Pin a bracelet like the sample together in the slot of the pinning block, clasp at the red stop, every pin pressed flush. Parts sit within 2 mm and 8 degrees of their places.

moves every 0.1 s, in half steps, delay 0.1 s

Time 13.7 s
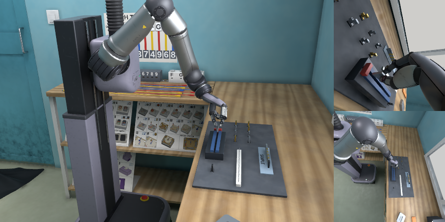C521 R542612507495591459590487459000t514533604i519545605m506537563r492534556e494510511

R497506503497530479500e523522517
R498502504496522485500
hold
hold
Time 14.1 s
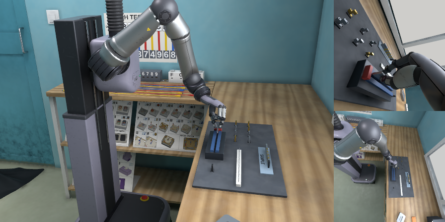C521 R542613507498591458581477446000t514533604i519545605m506537563r492534556e497513513

hold
hold
R497504501
R497510501
R497512501
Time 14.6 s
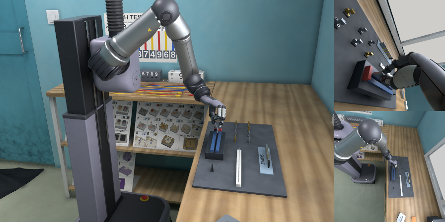C521 R542613508498590457580476445000t514533604i519545605m506537563r492534556e498513513

R500512500
R500510500
R499508502
hold
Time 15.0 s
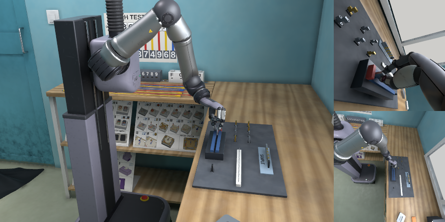C521 R542615507498590457580476445000t514533604i519545605m506537563r492534556e499515514

R500502504
R500502504
hold
hold
